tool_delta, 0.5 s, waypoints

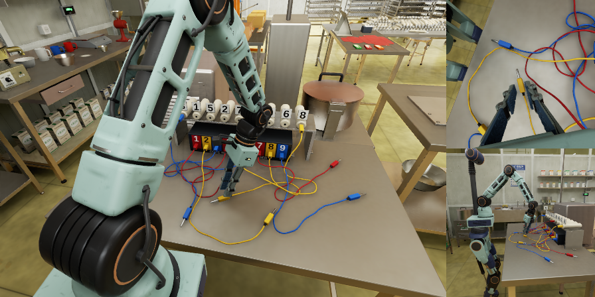R -4 561 524, -31 94 -13, -35 1 94, 25. Base. Camera 1465, -2 60 80, 100 3 0

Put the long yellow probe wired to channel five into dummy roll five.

R489500531499500500500 B500500500
